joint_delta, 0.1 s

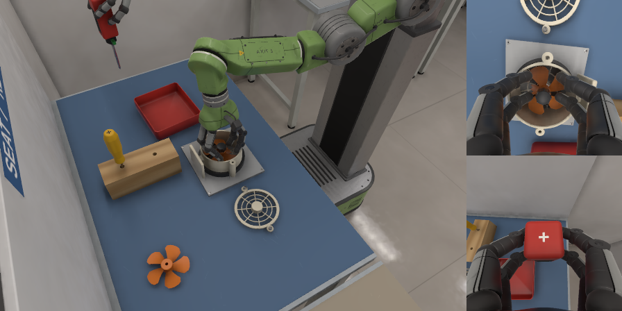R joints 4 8 55 60 35 -95 111, 724 -219 297, 70 6 -71, 8 -100 0, 35, tips 18 -26 146, 18 25 146, -18 25 146, -18 -26 146. L joints -10 14 37 48 33 -126 -123, 573 159 66, -2 20 -98, 100 8 0, 34, tips 18 24 146, 18 -26 147, -18 -26 146, -18 26 146. Torso joints 760. Base. Camera 819 655 747, -30 -54 -79, -88 48 1

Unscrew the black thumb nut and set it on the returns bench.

R500500501500500499501485t500530486i501458478m501459479r501542479 L498475486561475534267500t500499501i500502500m500502500r500498500 B500500500
